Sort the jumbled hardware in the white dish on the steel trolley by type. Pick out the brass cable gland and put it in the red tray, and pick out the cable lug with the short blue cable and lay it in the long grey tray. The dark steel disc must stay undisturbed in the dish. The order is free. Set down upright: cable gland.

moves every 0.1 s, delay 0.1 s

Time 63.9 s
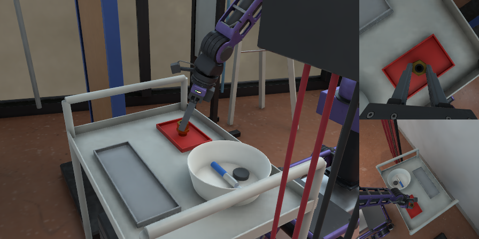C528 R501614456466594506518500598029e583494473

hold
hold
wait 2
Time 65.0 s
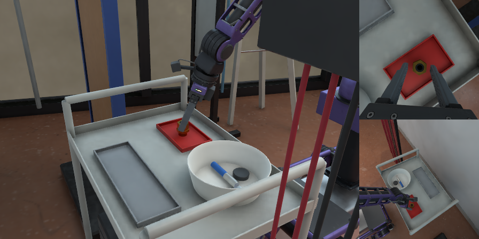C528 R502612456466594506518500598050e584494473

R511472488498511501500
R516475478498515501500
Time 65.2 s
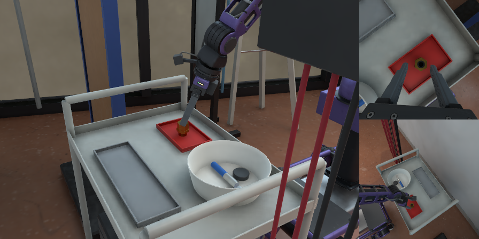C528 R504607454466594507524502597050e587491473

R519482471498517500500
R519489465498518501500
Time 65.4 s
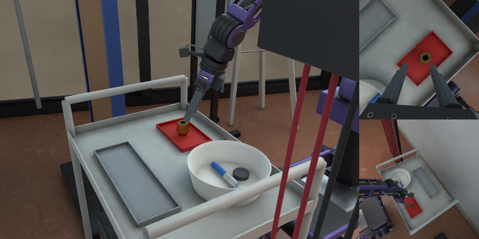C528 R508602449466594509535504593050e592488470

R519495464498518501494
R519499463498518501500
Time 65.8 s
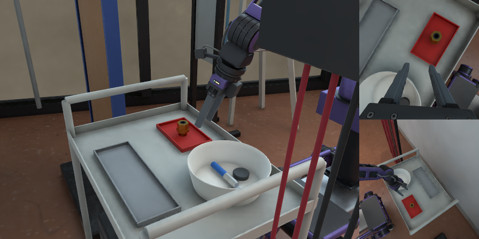C528 R516600433468594515559507580038e597487459

R519502463498518502493
R519502463497518502500e507507473
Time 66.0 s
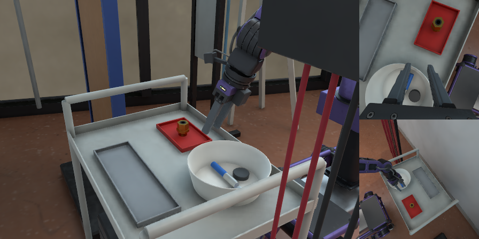C528 R520600424469594518570509571031e598489454

R518505464498517502496
R514512467498515502500
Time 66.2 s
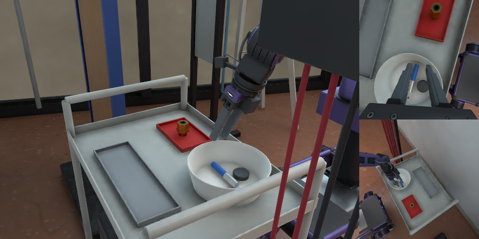C528 R524601416470593520578512561026e600490448

R510519474498512501500
R504520487499507500500
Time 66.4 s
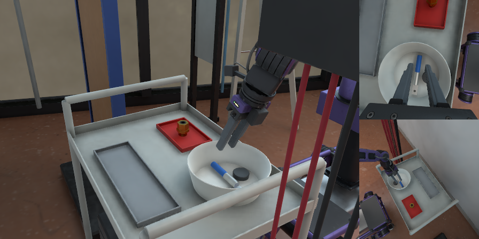C528 R527604409471593522584514552026e600493442

R499517497
R497510501
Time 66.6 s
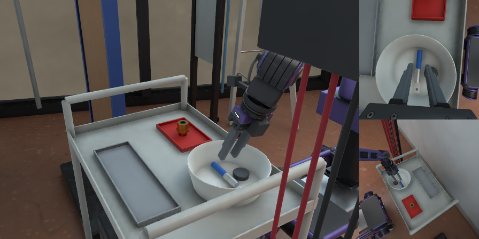C528 R527608407473593523586514548026e599496439

hold
R500500500
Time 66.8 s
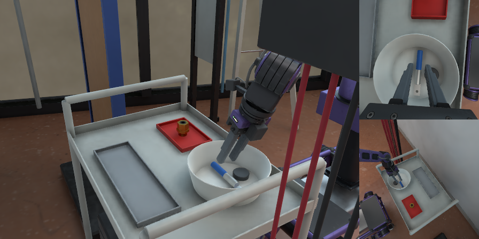C528 R527610407472593523586514548026e597497438

hold
R500501500
R499506501
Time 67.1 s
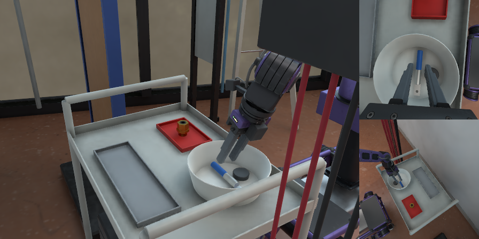C528 R527610407472593522586514549026e597497438

R498512503
R496516504
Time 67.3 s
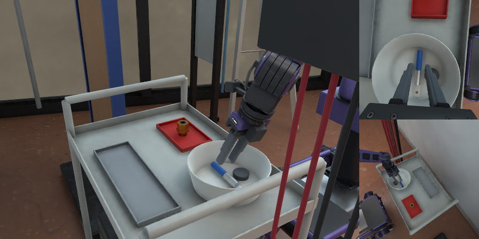C528 R527612408472593522586514549026e597497438

R495516504
R496514503
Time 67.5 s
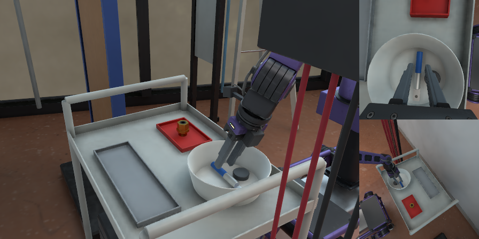C528 R526615409473593523586514549026e596499437

R497510502
R498506501
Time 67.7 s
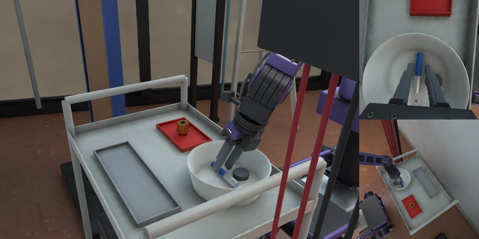C528 R525618409472593522586514549026e594500436

hold
R500500500
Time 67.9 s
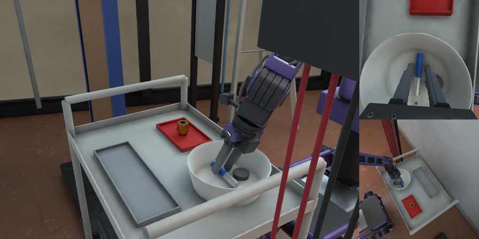C528 R524619409472593523586514549026e594501435

R500500500500500501474
hold
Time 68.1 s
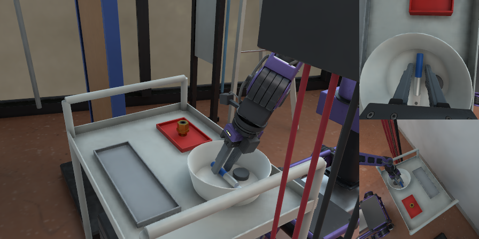C528 R524619409472593523586514549019e594501435

hold
hold
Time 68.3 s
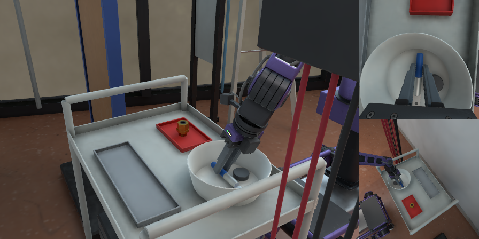C528 R524619409472593523586514549015e594501435

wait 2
R500493500
R500484500
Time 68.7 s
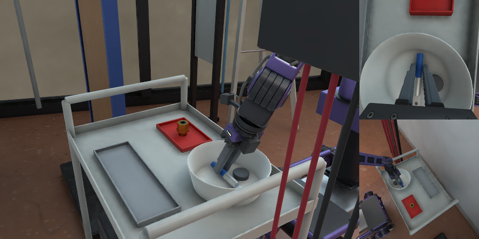C528 R524619409472593523586514549015e594501435

R499472500
R495463501
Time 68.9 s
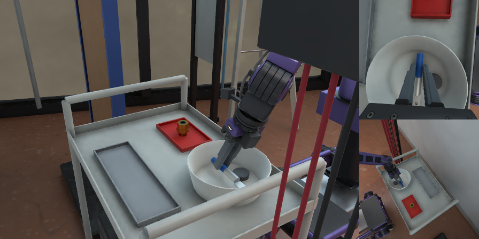C528 R524614409472593523586514549015e595500436

R483461501
R470466501500501500500
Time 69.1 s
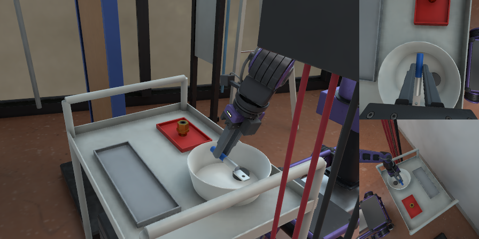C528 R523605409471593522586515549015e597496439

R459478501500501501500
R453489501499500501500
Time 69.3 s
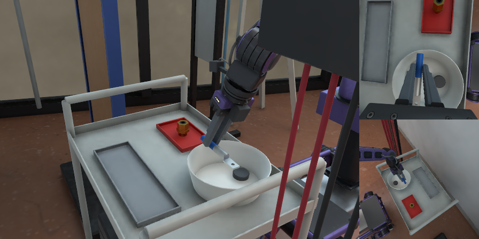C528 R515599410472593523586515548015e595496441

R450497502499500501500
R450499502499500502500
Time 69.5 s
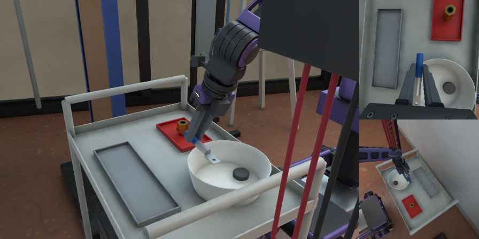C528 R504597410471593522587515548015e590500442

R450501501
R450504501499500502500
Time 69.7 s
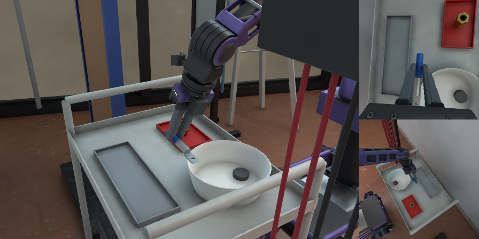C528 R494597411471593522586516548015e584506441

R451509502
R453515502
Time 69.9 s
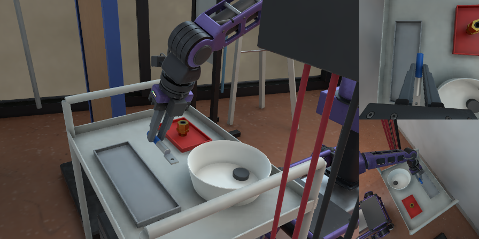C528 R483598411470593521586517547015e577514441

R462524501499500502500
R473529500
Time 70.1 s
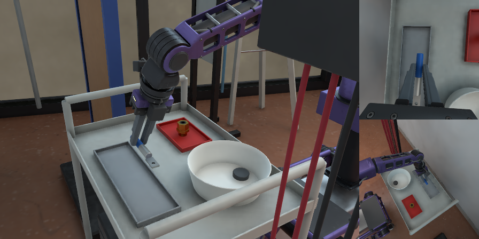C528 R473602412470593521586517547015e570526440

R485524500
R493518500
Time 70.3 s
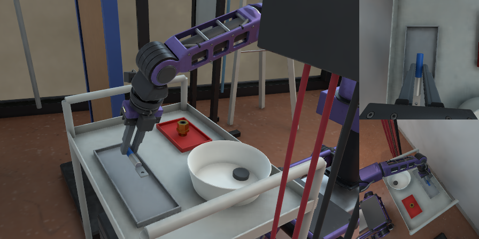C528 R468609412469593521586518547015e566536440

R498508499
hold
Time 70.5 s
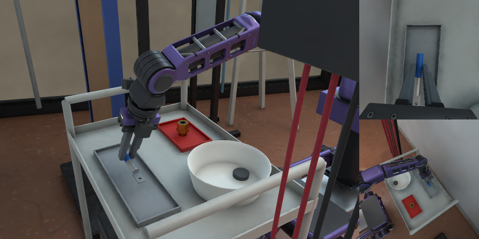C528 R467612412468593520586519547015e564540439

hold
hold
R500504500500499501500
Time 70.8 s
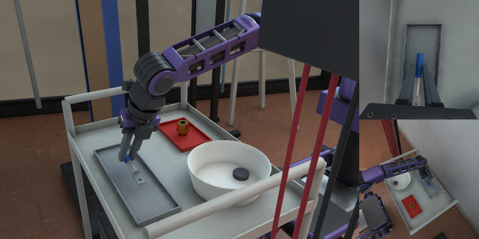C528 R467612412468593520586519547015e564540439

R500509500
R500512500500499500500
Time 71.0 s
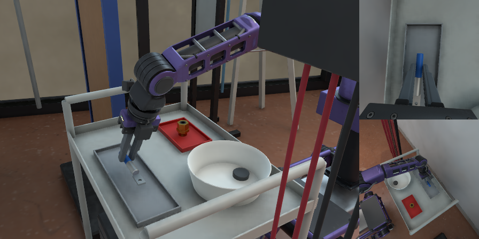C528 R467613412468592520586520548015e565540439

R500514500500499500500
R500511500
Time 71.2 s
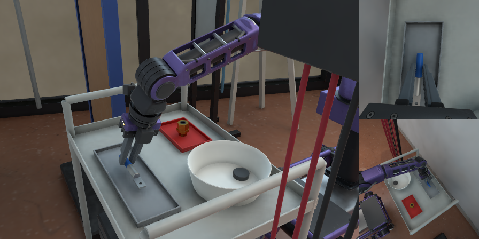C528 R467616412467592520585520548015e565541439

R500506500
R500503500
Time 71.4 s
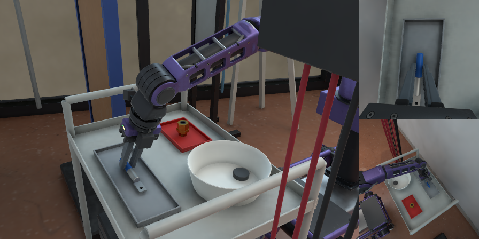C528 R467618412467592520585520549015e564541439

hold
hold
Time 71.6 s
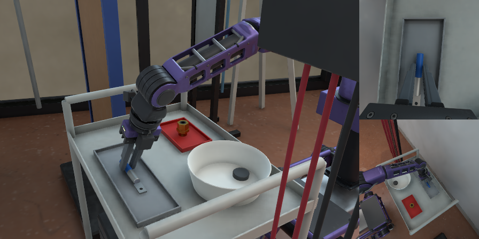C528 R467619412467592520585520549015e564542439

R500501500500500500510
R500501500500500500507
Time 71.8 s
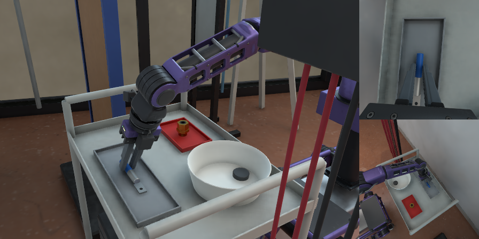C528 R467619412467592520585520549015e564542439

hold
hold
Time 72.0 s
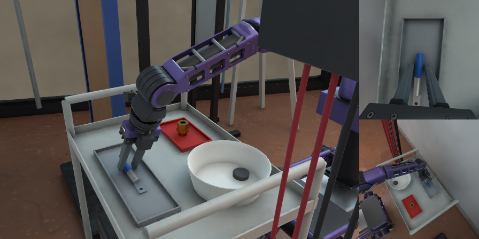C528 R467619412467592519585520549023e564542439

R501496499
R504490498
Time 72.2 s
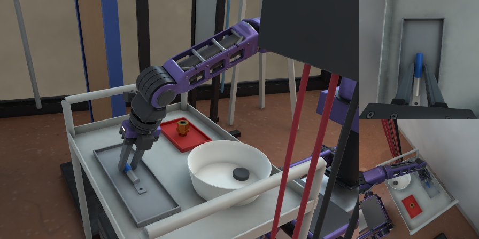C528 R467619412467592520585520549022e564542439

R507479498500500500516
R511468500
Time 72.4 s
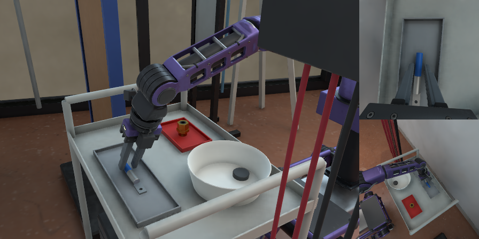C528 R468617411467592520585520549022e565540439

R514462505500500500535
R515461510
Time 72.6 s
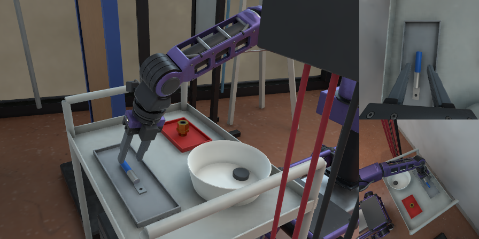C528 R470611411467592520585520549038e567533440

R513468511501500500528
R510477508
